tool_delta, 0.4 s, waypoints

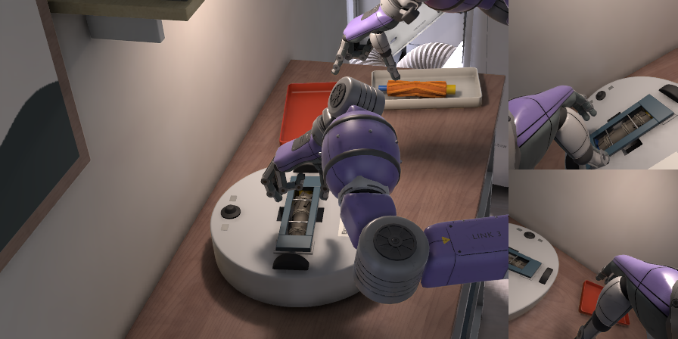R 123 828 1411, 0 100 0, -94 0 35, 72, tips 15 -12 123, 15 105 124, 6 44 74, -10 40 66. L -16 913 1165, 0 100 0, 98 0 -19, 63, tips 15 -8 124, 24 -86 125, 6 -87 125, -10 -40 66. Base. Camera 1064, -6 59 80, 99 11 0

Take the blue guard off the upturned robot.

R500500500500500500499t500500500i500500500m500500501r500499501 L534487532500500497503t500503500i500499500m500500500r500500501 B500500500
